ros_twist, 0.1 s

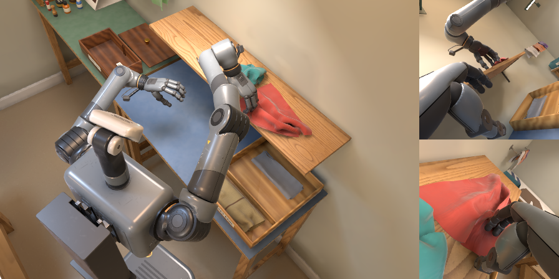R 626 -42 1217, 1 1 -100, -9 -100 -1, 51, tips 17 12 124, 27 80 125, 6 81 124, -16 80 121. L 529 223 1110, 27 -72 -64, -23 60 -77, 70, tips 17 -3 123, 27 -89 125, 6 -90 125, -16 -90 121. Base. Camera -198 -447 2259, 48 31 -82, 61 -79 5

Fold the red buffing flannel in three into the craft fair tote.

right_twist: {linear: {x: -0.001, y: -0.009, z: 0.001}, angular: {x: 0.00, y: 0.00, z: 0.00}}
right_gripper: {position: 0.044}
right_thumb: {thumb_x: 0.000, thumb_y: 0.018, thumb_z: 0.000}
right_index: {index_x: -0.002, index_y: -0.017, index_z: -0.001}
right_middle: {middle_x: 0.000, middle_y: -0.019, middle_z: -0.004}
right_ring: {ring_x: 0.002, ring_y: -0.019, ring_z: 0.000}
left_twist: {linear: {x: 0.000, y: 0.000, z: 0.000}, angular: {x: 0.00, y: 0.00, z: 0.00}}
left_gripper: {position: 0.070}
left_thumb: {thumb_x: 0.000, thumb_y: 0.000, thumb_z: 0.000}
left_index: {index_x: 0.000, index_y: 0.000, index_z: 0.000}
left_middle: {middle_x: 0.000, middle_y: 0.000, middle_z: 0.000}
left_ring: {ring_x: 0.000, ring_y: 0.000, ring_z: 0.000}
cmd_vel: {linear: {x: 0.000, y: 0.000}, angular: {z: 0.00}}
